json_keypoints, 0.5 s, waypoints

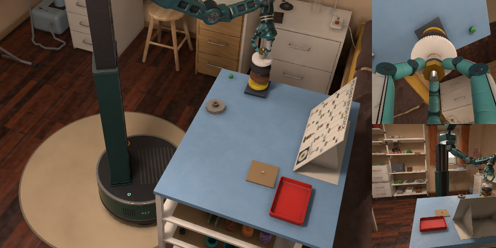R 635 12 245, 0 1 -100, -6 100 1, 34, tips 0 -26 151, 21 12 151, -22 13 152. Base. Camera 2 -1736 1545, 10 70 -70, 99 -14 1
{"arm": {"points": [634.6, 11.0, 364.5, 636.9, -15.4, 244.4, 633.4, 38.9, 244.6], "thumb": [0.0, -26.0, 151.4], "index": [21.4, 12.3, 151.2], "middle": [-22.3, 12.9, 152.0]}, "base": [0.0, 0.0, 0.000]}

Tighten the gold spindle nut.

{"arm": {"points": [632.5, 10.6, 413.5, 638.3, -14.1, 293.4, 628.5, 36.1, 293.5], "thumb": [0.0, -25.3, 151.3], "index": [19.9, 10.9, 150.5], "middle": [-20.4, 11.2, 151.1]}}
